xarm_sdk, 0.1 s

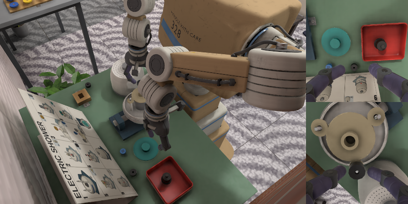R 274 -42 161, 0 0 -100, 74 -68 0, 30, tips 0 -24 146, 0 23 146. L 371 202 186, 0 0 -100, 1 100 0, 33, tips 0 25 146, 0 -25 146. Base. Camera 565 477 831, -33 -49 -80, -83 56 0
right.set_servo_cartesian([274.4, -42.1, 161.3, -180.0, 0.1, 47.3])
right.set_gripper_position(202)
right.move_thumb(0.0, -23.8, 146.1)
right.move_index(0.0, 22.8, 146.4)
left.set_servo_cartesian([370.6, 202.3, 185.7, -179.9, 0.2, 179.5])
left.set_gripper_position(222)
left.move_thumb(0.0, 24.9, 146.2)
left.move_index(0.0, -24.6, 146.4)
base.move(0.0, 0.0, 0.0)

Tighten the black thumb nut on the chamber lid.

right.set_servo_cartesian([274.7, -43.0, 161.0, -179.8, -0.2, 75.5])
right.set_gripper_position(203)
right.move_thumb(0.0, -23.9, 146.1)
right.move_index(0.0, 22.9, 146.4)
left.set_servo_cartesian([370.5, 202.2, 185.8, -179.9, 0.2, 179.5])
left.set_gripper_position(223)
left.move_thumb(0.0, 25.2, 146.3)
left.move_index(0.0, -24.1, 146.5)
